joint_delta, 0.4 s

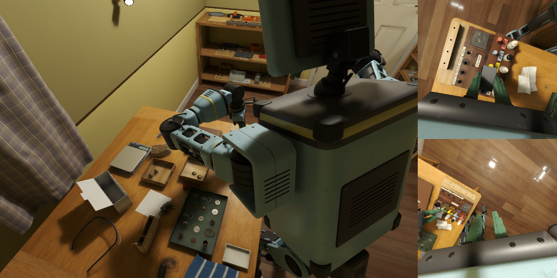R joints 110 51 -61 113 98 -115 62, 438 -265 334, 0 0 -100, 1 -100 0, 23. L joints 94 23 -79 103 87 -85 -50, 409 9 135, -20 -24 -95, -79 61 0, 27. Torso joints 433. Base. Camera -185 485 843, 62 -30 -72, -44 -90 0

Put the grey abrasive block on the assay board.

L466454472442458529456495 B500500500
